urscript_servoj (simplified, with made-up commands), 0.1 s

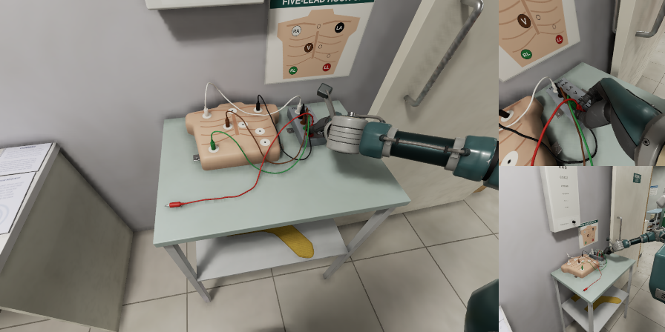R joints 84 67 -102 109 26 -57 145, 624 -295 64, 59 36 -72, 48 -87 -4, 0, tips 16 38 123, 16 59 125, 6 45 63, -10 42 56, -22 42 51. Torso joints 612. Base. Head -10 50. Camera 128 -18 529, 63 -11 -77, -17 -99 0
servoj([1.4646, 1.1680, -1.7850, 1.8980, 0.4456, -1.0005, 2.5371])
rq_move(255)
set_thumb([0.016, 0.038, 0.123])
set_index([0.016, 0.059, 0.125])
set_middle([0.006, 0.045, 0.063])
set_ring([-0.010, 0.042, 0.056])
set_little([-0.022, 0.042, 0.051])
set_torso([0.612])
set_base([0.000, 0.000, 0.0000])
set_head([-0.1731, 0.8722])

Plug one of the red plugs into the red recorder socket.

servoj([1.4542, 1.1843, -1.7932, 1.8806, 0.4517, -0.9176, 2.4886])
set_thumb([0.019, 0.067, 0.108])
set_index([0.022, 0.028, 0.108])
set_ring([-0.011, 0.042, 0.057])
set_base([0.000, 0.000, 0.0002])
